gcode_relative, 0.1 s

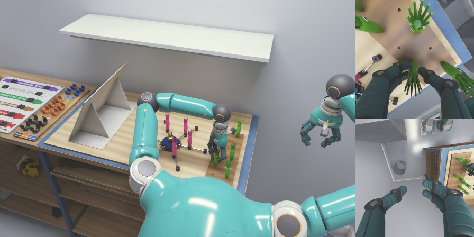R 359 -272 329, 16 1 -99, 0 100 1, 31, tips 0 -25 145, 12 24 147, -12 23 147. L 413 64 80, 0 0 -100, -66 -75 0, 14, tips 0 16 146, 12 -15 147, -12 -16 147. Base. Camera -486 -124 975, 74 30 -60, 38 -92 0

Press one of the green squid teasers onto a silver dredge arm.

T1 G91 G1 X0.0 Y0.0 Z0.0 A0.0 B0.0 C0.0 S30.9
T2 G91 G1 X0.0 Y0.0 Z0.0 A0.0 B0.0 C0.0 S0.0
T2 M100 (thumb) 0.0 -12.1 -10.4
T2 M100 (index) 0.0 9.9 -6.6
T2 M100 (middle) 0.0 10.4 -6.5
